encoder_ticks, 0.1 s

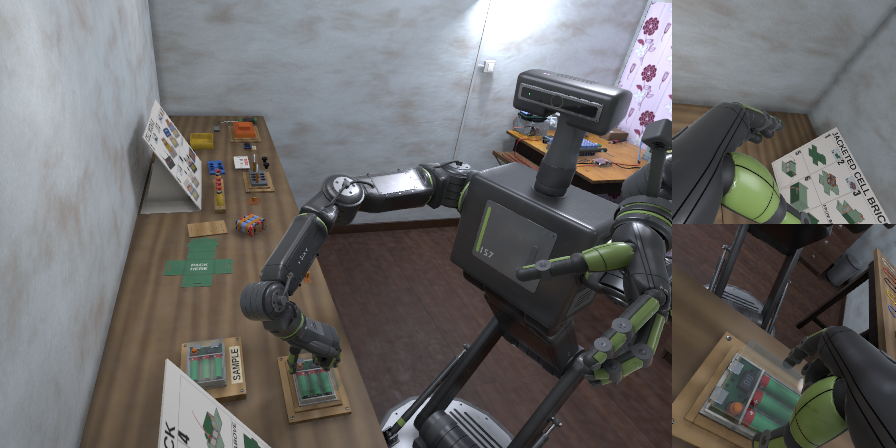R joints 93 12 -114 48 -43 98 51, 503 -103 61, 0 0 -100, -94 35 0, 49, tips 16 2 125, 16 88 126, 6 45 62, -10 43 56, -22 42 51. L joints 131 60 -83 121 67 -97 144, 475 261 474, 79 -39 -48, -39 -91 10, 96, tips 15 12 123, 21 -106 124, 4 -106 125, -13 -107 122, -28 -104 102. Torso joints 383. Base. Camera 871 390 755, -53 -68 -51, -81 57 8
3105,2180,750,2592,1562,3159,2632,49,16,2,125,16,88,126,6,45,62,-10,43,56,-22,42,51,3534,2734,1106,3421,2813,943,3685,96,15,12,123,21,-106,124,4,-106,125,-13,-107,122,-28,-104,102,383,0,0,2048

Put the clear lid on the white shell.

3093,2189,752,2601,1559,3137,2627,34,17,22,125,16,69,124,6,45,62,-11,43,55,-22,42,51,3534,2734,1106,3421,2813,943,3685,96,15,12,123,21,-106,124,4,-106,125,-13,-107,122,-28,-104,102,383,0,0,2048
